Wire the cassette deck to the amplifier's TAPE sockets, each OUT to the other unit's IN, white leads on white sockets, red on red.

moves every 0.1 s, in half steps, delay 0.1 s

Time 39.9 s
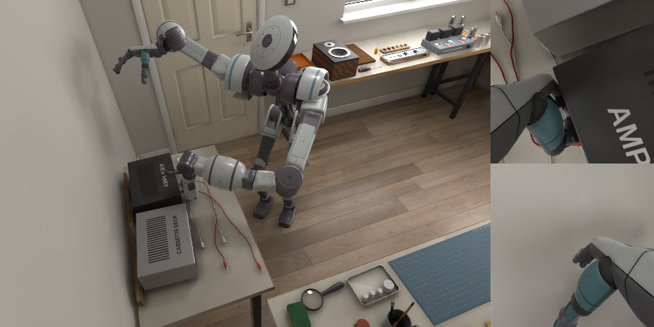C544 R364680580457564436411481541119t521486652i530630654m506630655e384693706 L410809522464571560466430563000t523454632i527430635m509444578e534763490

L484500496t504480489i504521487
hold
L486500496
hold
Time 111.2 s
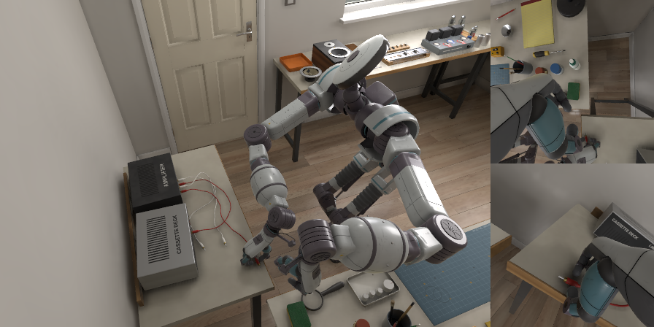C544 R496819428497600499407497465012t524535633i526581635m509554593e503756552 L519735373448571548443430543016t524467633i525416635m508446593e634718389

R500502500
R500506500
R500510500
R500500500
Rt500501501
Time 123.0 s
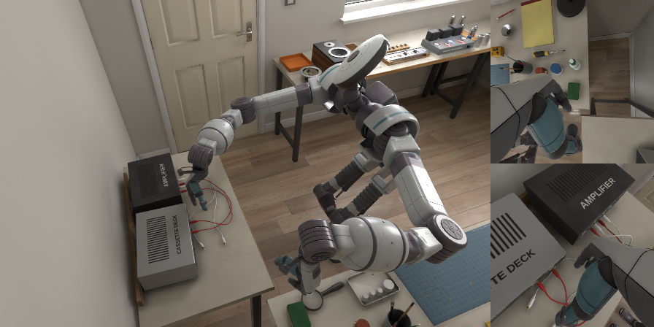C544 R436784481520583448446554565071t522495653i521620655m509554593e486743594 L519735373448571548443430543016t524467633i525416635m508446593e634718389

R519464486511464515500i500508498
R523474477509462515500t500497499
R526486468509464515500
R527496461511464515500
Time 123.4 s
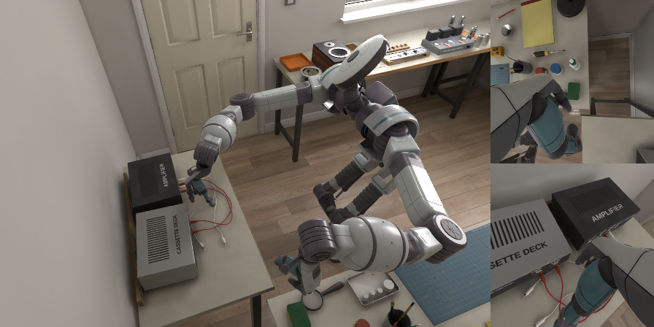C544 R440777478523589460426542552084t521487652i521629653m509554593e485737593 L519735373448571548443430543016t524467633i525416635m508446593e634718389

R528500453511464515500e504480465
R529504451509464515500e504482465
R531506452509464515500e505486467
R532510455509464515500e505490472
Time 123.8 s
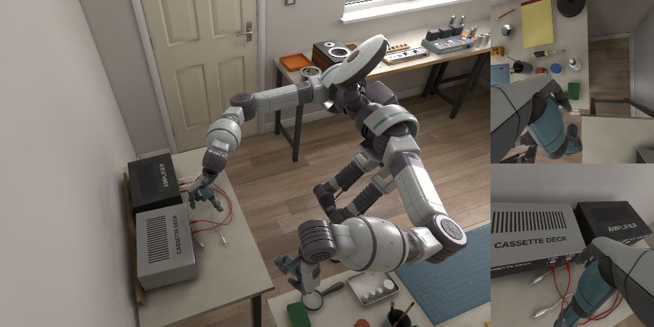C544 R445778469522594473411530534085t521486652i521629653m509554593e486733587 L519735373448571548443430543016t524467633i525416635m508446593e634718389

R527512457509464515500
R524522464509464515500
R518532473509462515500
R515540480509462515500
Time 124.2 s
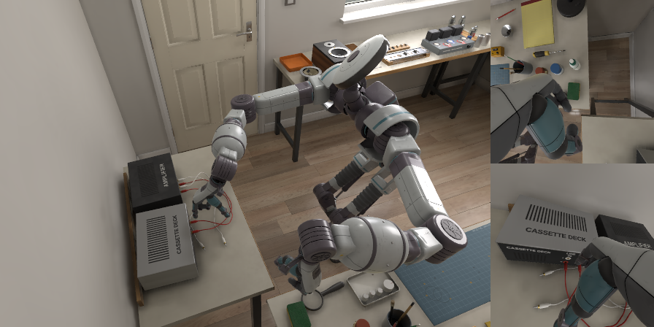C544 R450781462517597485403519512085t521486652i521629653m509554593e487732581 L519735373448571547443430543016t524467633i525416635m508446593e634718389

R511548485509464515500
R510550487508464516500e500508500
R509552489508466516500
R508546490507468514500
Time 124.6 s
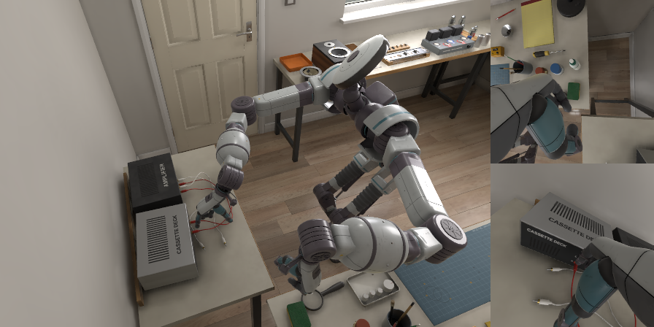C544 R452791459509600496401508487085t521486652i521629653m509554593e487734580 L519735373448571547443430543016t524467633i525416635m508446593e634718389

R508540492507474509500
R505528493505480509500
hold
R501506498
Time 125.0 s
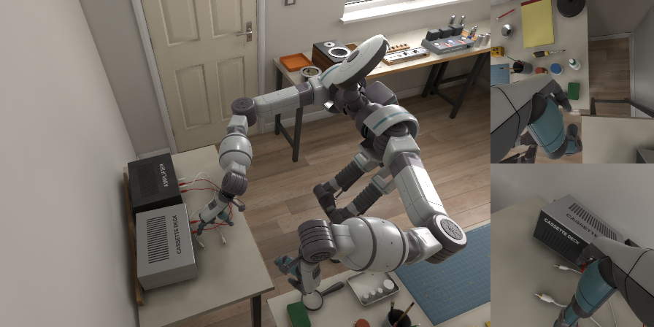C544 R453798457502600502405502470085t521486652i521629653m509554593e487736580 L519735373448571547443430543016t524467633i525416635m508446593e634718389

hold
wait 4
R502500501500498500500
R497506497500500500500
R491520485
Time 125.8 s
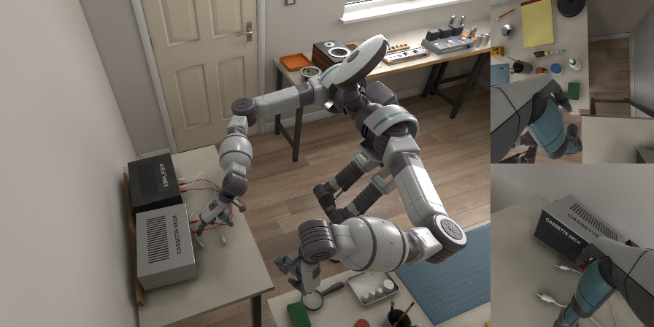C544 R453799457502600501405502470085t521486652i521629653m509554593e487736580 L519735373448571548443430543016t524467633i525416635m508446593e634718389

R486532477499504497500
R487536475e510514470
R486532481
R492528488498502499500
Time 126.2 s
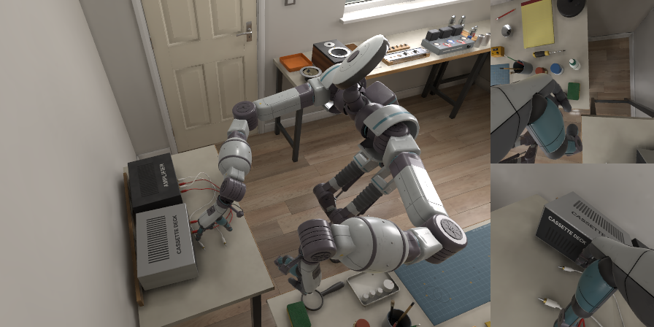C544 R451804454503600501404504472085t521486652i521629653m509554593e489739576 L519735373448571547443430543016t524467633i525416635m508446593e634718389

R496526494
R499524497
R500524500
R500524500
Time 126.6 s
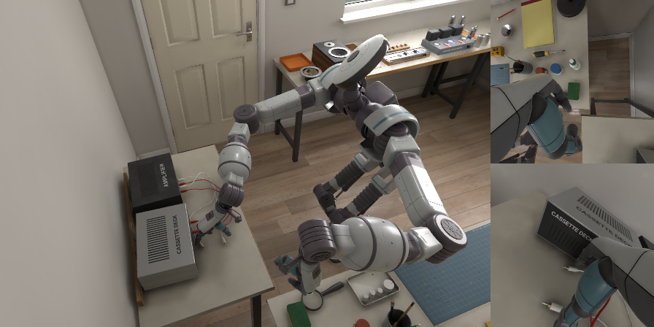C544 R450809452504600501404504472085t521486652i521629653m509554593e490742574 L519735373448571547443430543016t524467633i525416635m508446593e634718389

R500518500
R500510500
hold
hold
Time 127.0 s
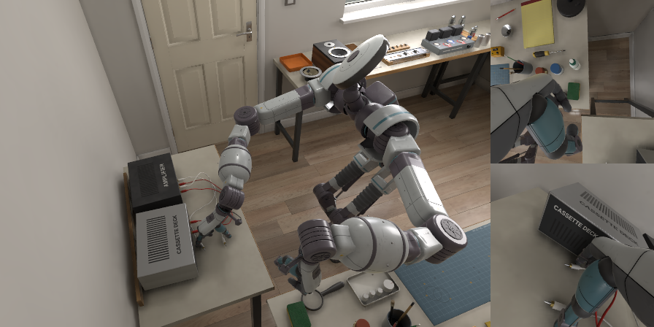C544 R450813452504600500404504472085t521486652i521629653m509554593e491744574 L519735373448571548443430543016t524467633i525416635m508446593e634718389

hold
hold
hold
R514500504502500501500t500508502i500491502
R526500506t500511502i500487502e497494507
